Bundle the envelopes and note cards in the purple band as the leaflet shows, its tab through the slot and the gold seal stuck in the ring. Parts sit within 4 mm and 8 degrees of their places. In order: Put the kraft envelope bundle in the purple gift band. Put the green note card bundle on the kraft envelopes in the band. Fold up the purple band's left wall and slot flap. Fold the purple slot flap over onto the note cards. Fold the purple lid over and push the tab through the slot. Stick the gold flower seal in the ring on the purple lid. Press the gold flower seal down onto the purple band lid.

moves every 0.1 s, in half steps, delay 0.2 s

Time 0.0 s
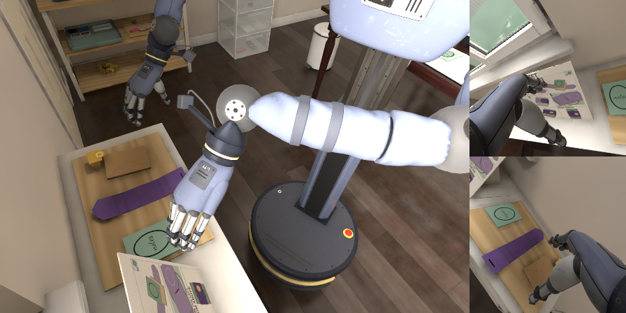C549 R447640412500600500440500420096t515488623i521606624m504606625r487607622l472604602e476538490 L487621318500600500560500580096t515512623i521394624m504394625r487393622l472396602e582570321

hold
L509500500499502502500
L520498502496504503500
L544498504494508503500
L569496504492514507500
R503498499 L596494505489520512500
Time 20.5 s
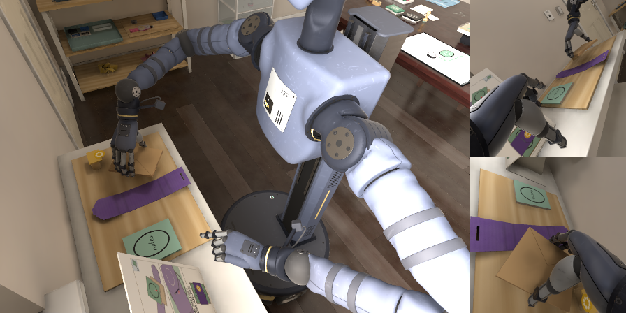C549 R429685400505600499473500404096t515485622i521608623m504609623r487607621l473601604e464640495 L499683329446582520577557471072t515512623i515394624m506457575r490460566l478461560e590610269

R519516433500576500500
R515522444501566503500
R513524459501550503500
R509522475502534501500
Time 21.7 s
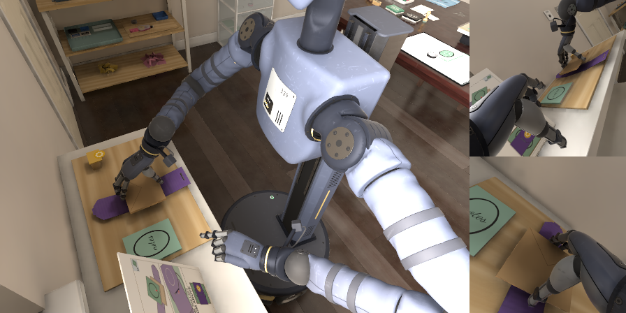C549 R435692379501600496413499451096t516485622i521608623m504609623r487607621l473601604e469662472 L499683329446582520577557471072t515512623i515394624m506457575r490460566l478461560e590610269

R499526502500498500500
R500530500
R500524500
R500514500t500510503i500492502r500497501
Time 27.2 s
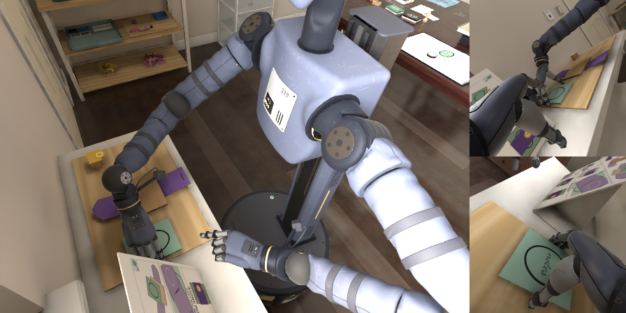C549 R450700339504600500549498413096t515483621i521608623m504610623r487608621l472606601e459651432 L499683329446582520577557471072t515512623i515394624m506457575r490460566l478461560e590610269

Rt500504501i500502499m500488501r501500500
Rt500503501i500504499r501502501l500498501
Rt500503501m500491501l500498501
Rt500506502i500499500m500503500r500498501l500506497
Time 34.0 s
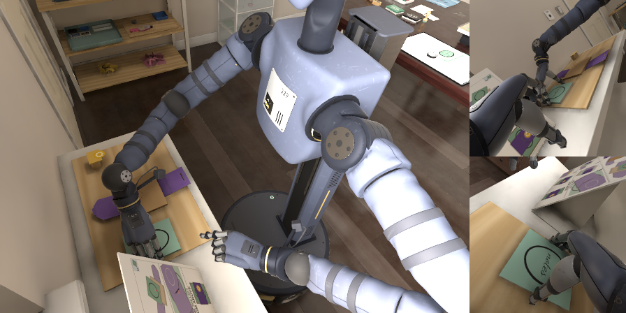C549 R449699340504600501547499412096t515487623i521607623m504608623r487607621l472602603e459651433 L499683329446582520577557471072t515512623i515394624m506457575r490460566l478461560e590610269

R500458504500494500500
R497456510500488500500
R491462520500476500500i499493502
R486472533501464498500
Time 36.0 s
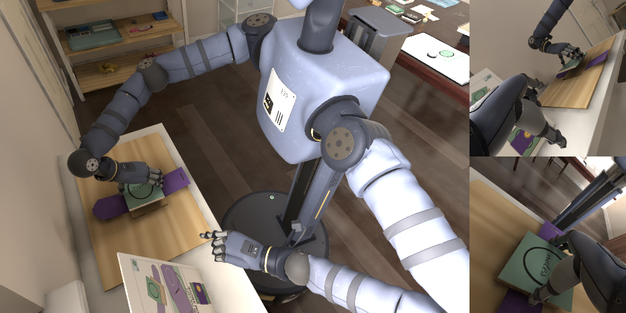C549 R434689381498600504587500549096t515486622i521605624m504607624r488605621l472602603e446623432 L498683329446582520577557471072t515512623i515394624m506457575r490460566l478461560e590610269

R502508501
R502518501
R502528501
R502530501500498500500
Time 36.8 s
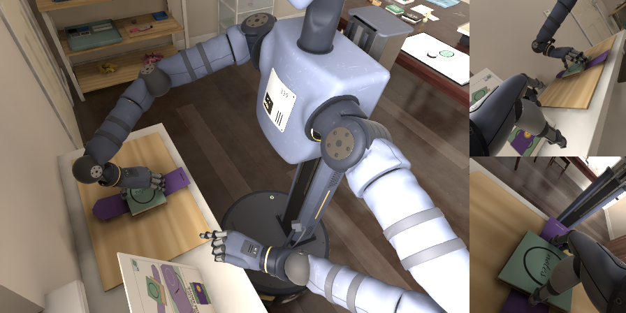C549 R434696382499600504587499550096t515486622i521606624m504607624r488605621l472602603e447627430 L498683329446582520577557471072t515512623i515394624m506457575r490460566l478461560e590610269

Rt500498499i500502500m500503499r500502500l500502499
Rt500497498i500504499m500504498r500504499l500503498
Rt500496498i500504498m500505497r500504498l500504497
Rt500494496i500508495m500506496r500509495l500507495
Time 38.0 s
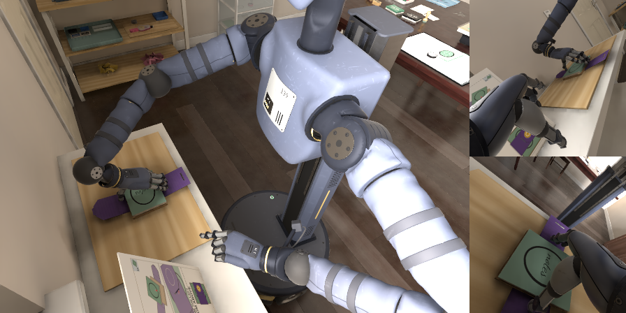C549 R434697382498600504587499550096t515479618i521614620m504616620r488617616l473610598e447627430 L498683329446582520577557471072t515512623i515394624m506457575r490460566l478461560e590610269

hold
R500492500i500504497
R502482501500502500500t500504502i500494503m500496503r500496503l500496503
R505472503500508500500i500492503m500495503r500495503l500495504
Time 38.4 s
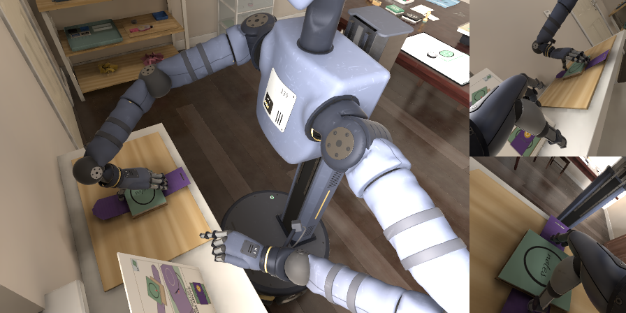C549 R434696382499600504587499550096t515479618i521614620m504616620r488617616l472613596e447627430 L498683329446582520577557471072t515512623i515394624m506457575r490460566l478461560e590610269

R509468505500518500500t500504502m500495503r500494503
R517468510498534499500t500504503m500495503r500494503l500495503e487490548
R528474516498550499500i500503499r500496502e488498571
R538482521498568499500t500503501m500499500e490504595
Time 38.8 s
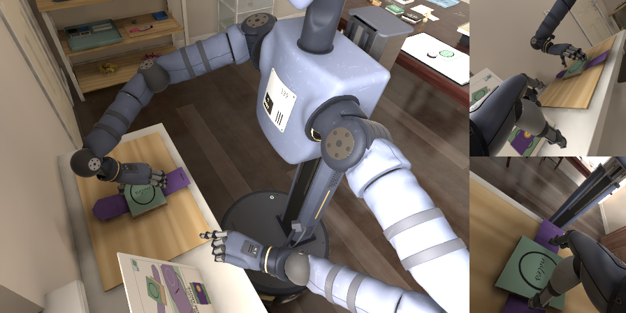C549 R436690383499600504593499536096t515483621i521603625m504610624r488610620l472607600e445625437 L498683329446582520577557471072t515512623i515394624m506457575r490460566l478461560e590610269

R547488526498580499500t500503501m500499500l500499501
R552494529496588500500
R556500531496594500500l500501500
R556504531496592500500e530504631
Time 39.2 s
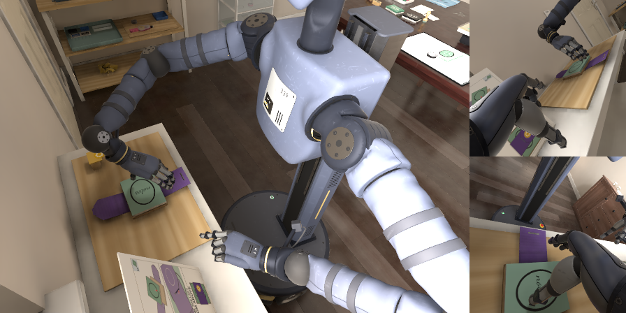C549 R446687388500600503598500480096t515487622i521607624m504608624r488608621l472605602e445627461 L498683329446582520577557471072t515512623i515394624m506457575r490460566l478461560e590610269

R555508528496586500500e535496618
R548510525496574500500
R539510520498560499500
R527508513498540499500
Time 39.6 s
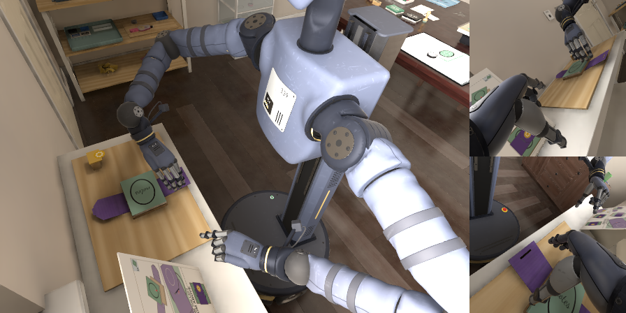C549 R457688394500600500567500426096t515487623i521607624m504607625r488608621l472605602e452627486 L499683329446582520577557471072t515512623i515394624m506457575r490460566l478461560e590610269

R517506507498524499500
R507504504500512500500
hold
hold
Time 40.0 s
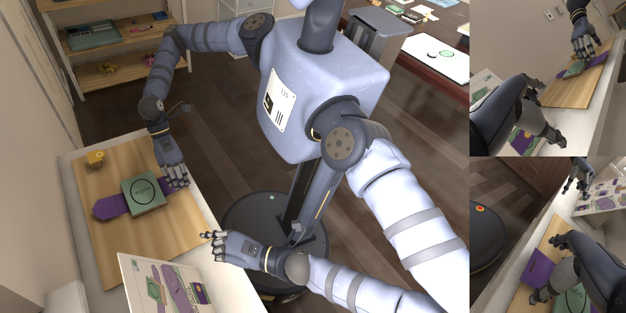C549 R461690396501600499549499413096t515487623i521607624m504607625r488608621l472605602e455627492 L498683329446582520577557471072t515512623i515394624m506457575r490460566l478461560e590610269

hold
Rm500499500
Ri498500500m500485500r500491502l500499501
Ri496499500m500453486r500467498l502479507
Ri495499500m501442462r501441474l505448498
Rt500501500m502460454r502446451l507439471
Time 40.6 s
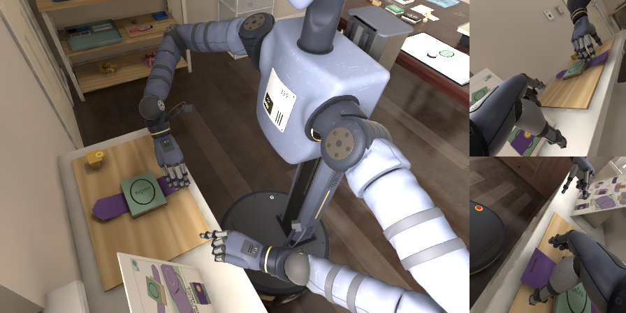C549 R461690396501600500549499413096t515487623i520607624m504596625r488601622l472603603e455627492 L498683329446582520577557471072t515512623i515394624m506457575r490460566l478461560e590610269

Rm502485467r502471455l504462453
Rr501494473l502488465
Rm500499496l500500484
Rr500501496
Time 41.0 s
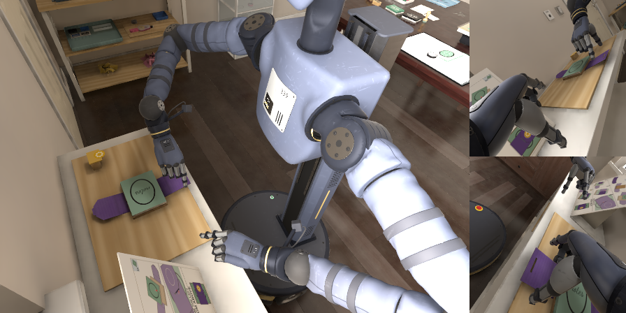C549 R461690396501600500549499413072t515488623i515606624m506544577r490540573l479538569e455627492 L498683329446582520577557471072t515512623i515394624m506457575r490460566l478461560e590610269

Rr500500498l500501497
hold
hold
hold
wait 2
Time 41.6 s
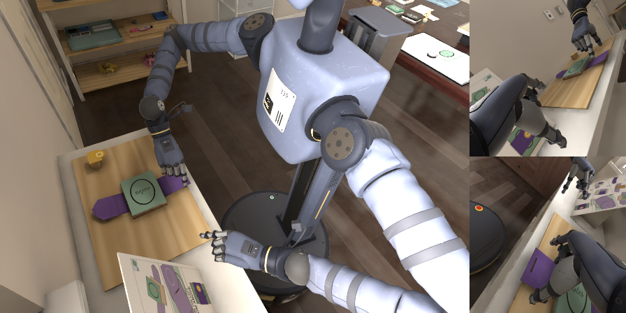C549 R461690396500600500549499413072t515488623i515606624m506544575r490540566l478540560e455627492 L498683329446582520577557471072t515512623i515394624m506457575r490460566l478461560e590610269

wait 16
R502510501t500503501i499496501
R502520501
R500532500i500498501
R498536499t500501501
R500530500
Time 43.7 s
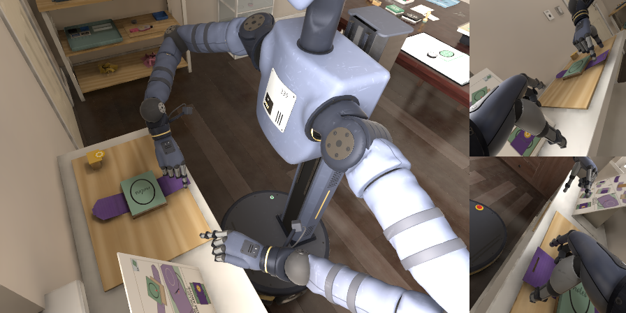C549 R461694396500600500549499413067t515491624i515602625m506544575r490540566l478540560e456629492 L499683329446582520577557471072t515512623i515394624m506457575r490460566l478461560e590610269

R500520500t500507501i500494501
R500510500t500513501i500487501
Rt500512500i500488500
R500500500t500501500i500499500m500500499
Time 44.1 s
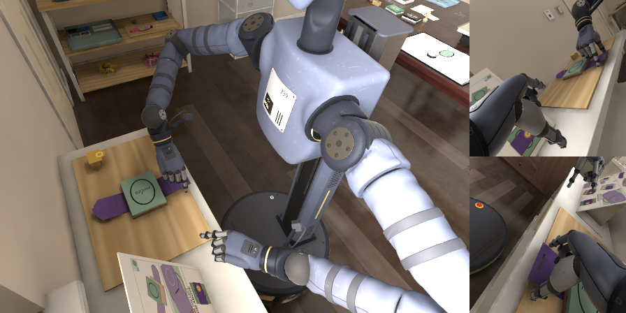C549 R461699396501600500549499413056t515498625i515595626m506544575r490540566l478540560e456631491 L498683329446582520577557471072t515512623i515394624m506457575r490460566l478461560e590610269

Rt500503501i500497501m500500497r500500498l501500499
Rt500508501i500491501r500500497l501500497
Rt500509501m500500497r500500497
Rt501510501i501491501m501500497r500500497l501500497
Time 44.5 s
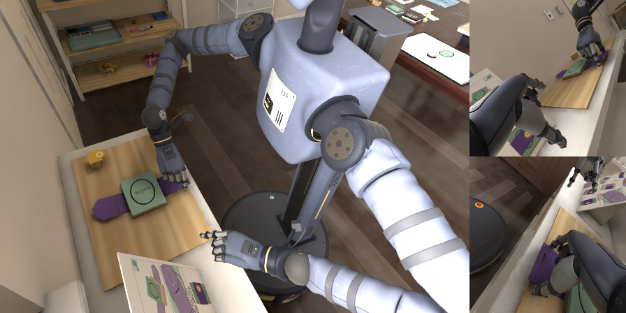C549 R461699396500600500549499413052t515501625i515591626m506544572r490540564l479540558e456631491 L499683329446582520577557471072t515512623i515394624m506457575r490460566l478461560e590610269

R500500500500502500500t501510500m501500497r500500497
R502500497500504500500m500500497r500500497l500500498
R507502492500508500500i500491500m500500497r500500497l500500498
R511500484500516500500m500500497l500500498
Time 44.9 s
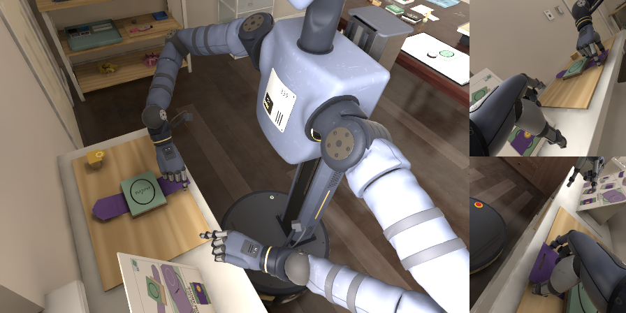C549 R461699395500600500548499412051t515502625i516591626m507544569r490540561l479540555e456631491 L498683329446582520577557471072t515512623i515394624m506457575r490460566l478461560e590610269

R514500476500524500500t500510501m500500497r500501497l500501498
R515502469500530500500e497506489
R518502464500534500500t501510501m500501497l500501498
R517502457499540502500
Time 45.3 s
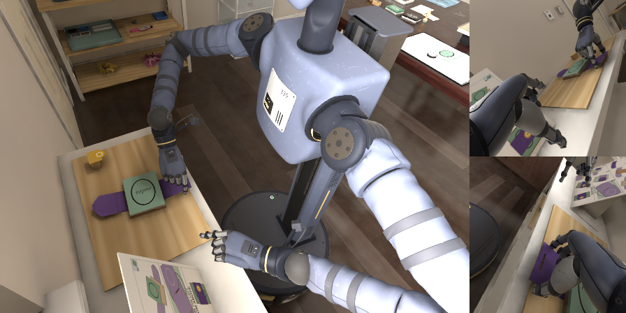C549 R464699391501600500533499405051t514501625i516590626m506544565r490540557l478541552e456632490 L498683329446582520577557471072t515512623i515394624m506457575r490460566l478461560e590610269

R517502450499546502500r500501499l500501499
R513502443500552500500
R509500439500556500500
R502500435499560502500r500502499
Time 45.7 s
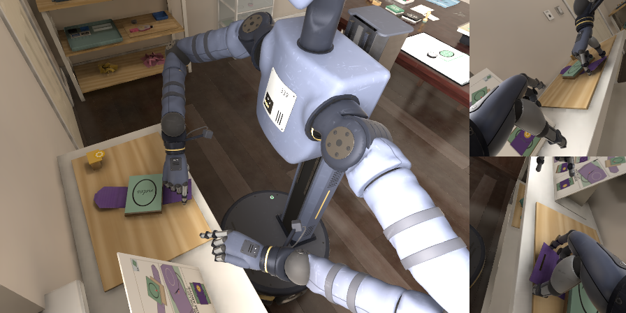C549 R468699380500600499500499400051t514501625i516589626m506545563r490541556l478542551e457640483 L499683329446582520577557471072t515512623i515394624m506457575r490460566l478461560e590610269

R497500432499562502500
R490500432500560500500
R485500437502558501500t503512500i500490500
R479500443501556503500e520538415
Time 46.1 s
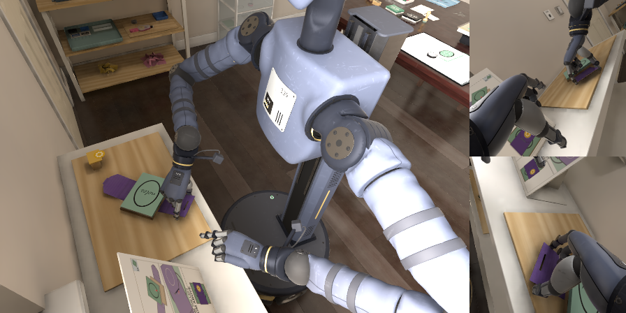C549 R467699366501600499457499410051t514502625i515590626m506545563r490543556l478542551e461654468 L499683329446582520577557471072t515512623i515394624m506457575r490460566l478461560e590610269

R475502450501552503500e519528421
R473500458499546502500e518520430
R475500463499542502500
R475500470502536501500
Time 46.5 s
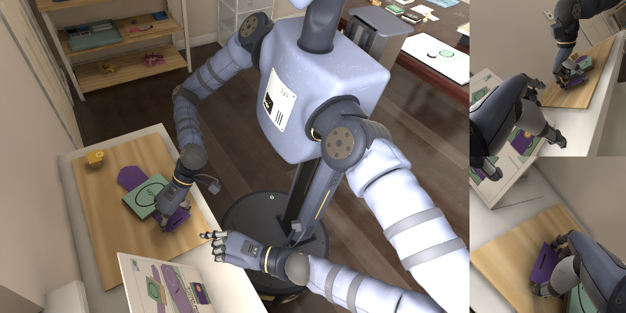C549 R462699354500600499426499433050t516502624i515590625m506545563r490543556l478542551e465661451 L499683329446582520577557471072t515512623i515394624m506457575r490460566l478461560e590610269

R477500476502530501500t500508501i500493501
R482500483499522502500t500503500i500498500
R489500491499514502500t500499500i500501500
R493500496500508500500t500498500i500502500
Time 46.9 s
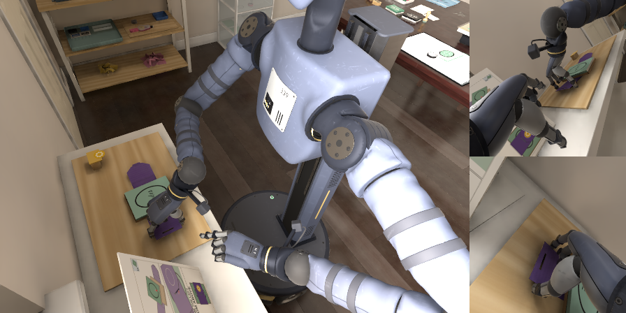C549 R457699349500600500413499451051t515502624i515591625m506545563r490543556l478542551e468663441 L498683329446582520577557471072t515512623i515394624m506457575r490460566l478461560e590610269

Rt501497500i500503500
Rt501496500i500503500
Rt500491500i500509500m500499505r500498504l501498504
R500500500t499493500m500499506l500499503
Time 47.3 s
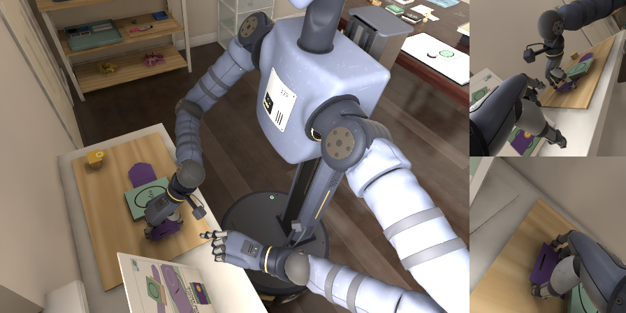C549 R456699348500600500411499455057t516498624i515594625m506545563r490543556l478542551e468663440 L498683329446582520577557471072t515512623i515394624m506457575r490460566l478461560e590610269

Rm500500506r500498507l500498505
Rm500500506l500500503
Rm500500505l500500503
Rr500500502l501500502
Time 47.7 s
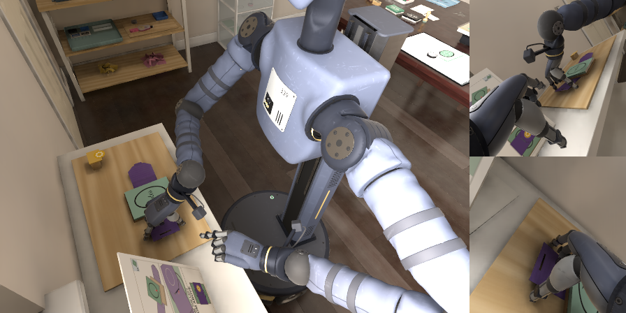C549 R456699348500600500411499455067t515491624i515602625m506544570r490540563l478540556e468663440 L499683329446582520577557471072t515512623i515394624m506457575r490460566l478461560e590610269

Rm500500502r500500502
R500498500r500500502l500500501
R500490500l500500501
R500480500t500505500i500494500l500499501
R498468503499496502500t500513500i500486500 L497500501499498497500
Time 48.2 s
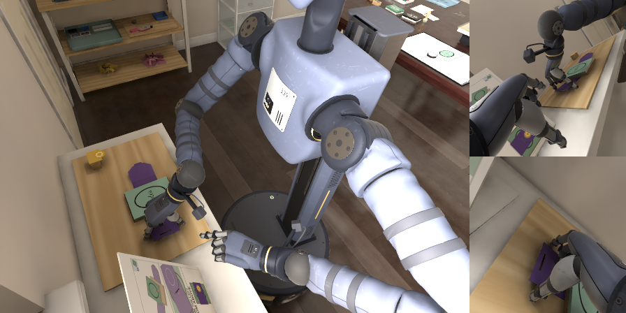C549 R456699348500600500411499455067t515491624i515602625m506544574r490540565l478540558e468663440 L498683329446582520577557471072t515512623i515394624m506457575r490460566l478461560e590610269

R497460505498492503500t500512500i500487500 L492498502498496495500t500496501i500504501
R494468510498490503500t500511500i500487500 L482498504496490491500t500488502i500511502
R493480512498488503500t500513500i500486500e482486520 L470498504494486485500t500489501i500513501
R493486512498486503500t500513500i500487500 L465498506494484483500t500488500i500513500
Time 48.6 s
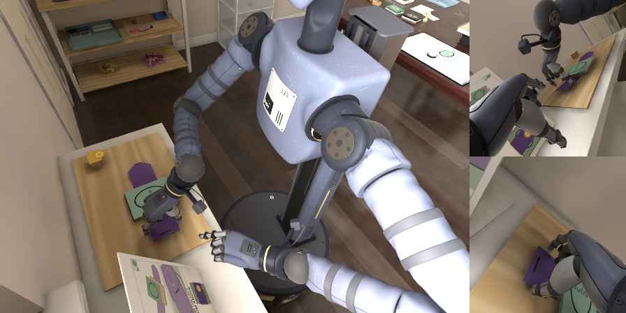C549 R456691349498600498413497451047t515504624i515588625m506544574r490540566l478539559e466661441 L497683329448584518579555472067t515510624i515398625m506457575r490460566l478461560e589611269

R492486514498484503500t500511500i500488500 L461498508494482483500t500490500i500511500
R492484518497480505500t500509500i500490500 L448500519493470480500t500489500i500512500
R488484521494476506500t500509500i500496500 L436502528492460477500t500488500i500512500e393586502
R486486524492472507500t500505500i500498500 L439506539491456479500t500490500i500505500
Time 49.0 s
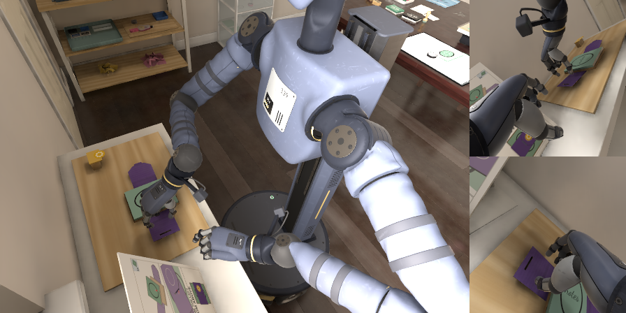C549 R454688352495600497419494442025t515518625i515571625m506544574r490540566l478539559e462658448 L489683330457590508588544482043t515494625i515415625m506457575r490460566l478461560e580621268

R482486529491468509500t500502499i500495499m500500499 L453508552491450488500t500498500
R482484531490464510500t500501500i500499500m499500500 L466510561493444496500t500494499i500510499m500500499r500499499l501500499
R481484538485458510500t500502500i500499500 L471516560489440508500t500498500i500503500l501500500e380632609
R476486546480448512500t500507499i500496499m500500499r500500499l501501499 L472524555482438520500t501488498i501512498m500500499r500500499l500500499e398620629
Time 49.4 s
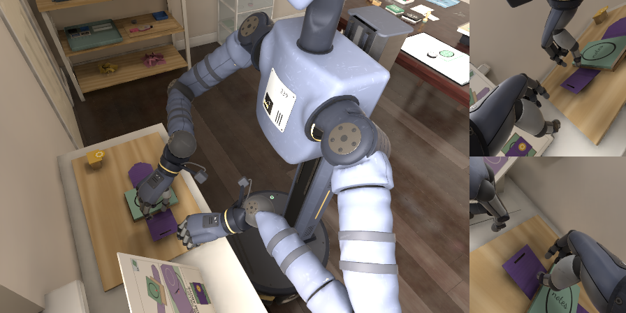C549 R451685357490599489435485426015t515525624i515566625m507544574r490540566l478539559e459654462 L478685339469594490594532512030t515485625i515423625m506457575r490460566l478461560e552646278

R472490551476442510500t500503500i500499500m500500501r499500500l501500500 L472526546480446528500t500499500i500497500m500500501r500500501l500500501e441600627
R473492553476440507500t500503500i500498500m501500500 L474526534478460531500m500500501e483580609
R478494540479456504500t500498501i500502501m500500501r500500501l500500501 L485520519485476523500t499505501e502550570
R484496521486476501500t500499500 L496510507493490512500e506522531
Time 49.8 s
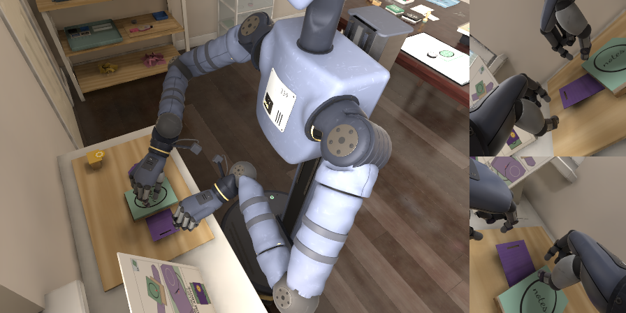C549 R446682366490595471470469410010t515529624i515565625m506544574r490540565l479539559e457640485 L471689349464587466576548543019t516478624i516429625m506457574r490460566l479461560e538667303

R491502509493486501500 L498502499497498505500e504506509
R494502506496488500500 Le503504504
R495502509496490500500e483458502 L499500502
R499502511494490499500e484456500 L501500503499500502500
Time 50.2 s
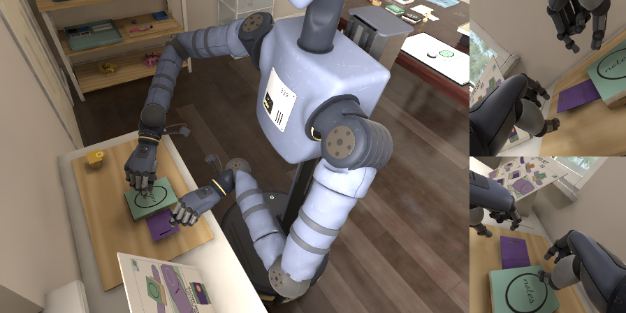C549 R443681370495592461488460409012t515528624i516566626m506544574r490540566l479539560e455631489 L470691350460581458569557545025t515481625i515426625m506457575r490460567l479461560e539670308

R500502509495488497500e483454497
R493500508496490500500e485460494 L500502500
R487500507496492503500e501496503 L498502499499498502500
R491502509497492501500e518538512 Le505504507
